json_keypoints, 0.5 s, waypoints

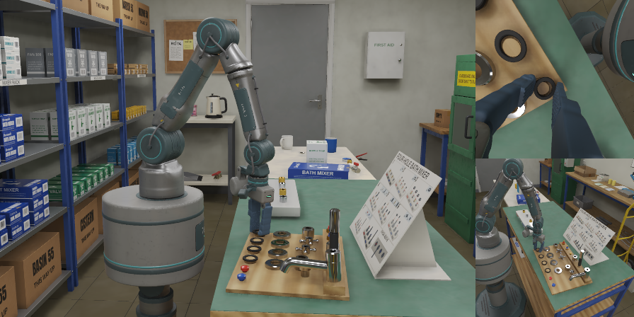R 354 -110 28, -4 6 -100, -59 80 8, 35. Base. Camera 395 -1672 528, -6 98 -17, 100 6 0
{"arm": {"points": [358.9, -117.3, 147.9, 369.8, -131.4, 26.2, 337.3, -87.7, 30.4]}, "base": [0.0, 0.0, 0.000]}

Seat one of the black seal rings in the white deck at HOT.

{"arm": {"points": [359.2, -116.6, 151.8, 370.6, -131.1, 30.1, 337.9, -87.9, 34.0]}, "base": [0.5, 0.2, 0.001]}
